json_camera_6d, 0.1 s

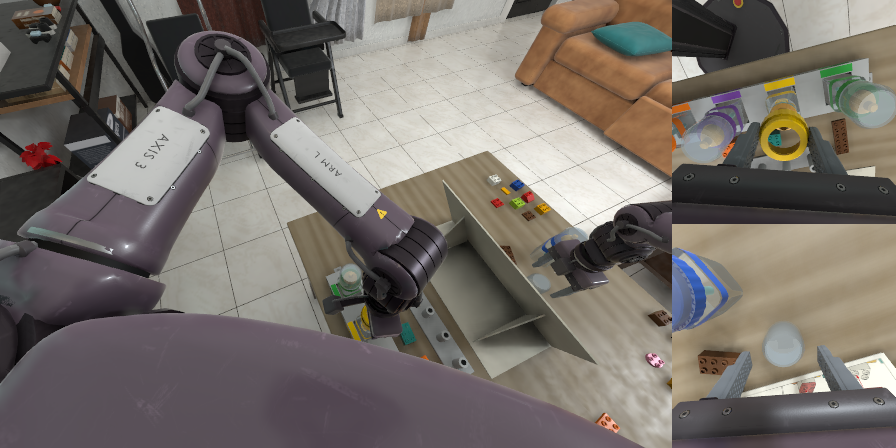R 570 148 676, 0 54 84, 14 84 -53, 76. L 80 192 529, 1 53 85, -10 -84 53, 54. Base. Head 14 57. Camera 720, 0 -54 -84
{"right": {"position": [0.570, 0.148, 0.676], "rotation": [0.990, -0.116, 0.074, 0.138, 0.836, -0.531], "gripper": 0.076}, "left": {"position": [0.080, 0.192, 0.529], "rotation": [-0.995, 0.085, -0.045, -0.096, -0.842, 0.530], "gripper": 0.054}, "base": [0.000, 0.000, 0.000], "head": [0.249, 1.001]}

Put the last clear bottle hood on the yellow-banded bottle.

{"right": {"position": [0.571, 0.161, 0.697], "rotation": [0.990, -0.116, 0.074, 0.138, 0.836, -0.531], "gripper": 0.076}, "left": {"position": [0.080, 0.205, 0.549], "rotation": [-0.995, 0.085, -0.046, -0.096, -0.842, 0.531], "gripper": 0.048}, "base": [0.000, 0.000, 0.000], "head": [0.249, 1.001]}
